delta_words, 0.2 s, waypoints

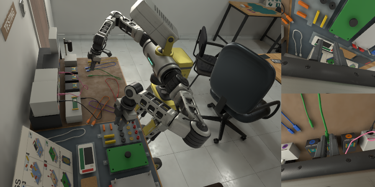R -203 780 1011, -21 97 -8, 33 0 -94, 8. L 8 718 525, -22 97 -14, 54 0 -84, 26. Base. Camera 902, 11 69 72, 99 -15 0

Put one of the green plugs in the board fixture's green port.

R right 20 up 10 near 120 ccw 1 close 8 L right 1 up 1 tipright 1 B500500500
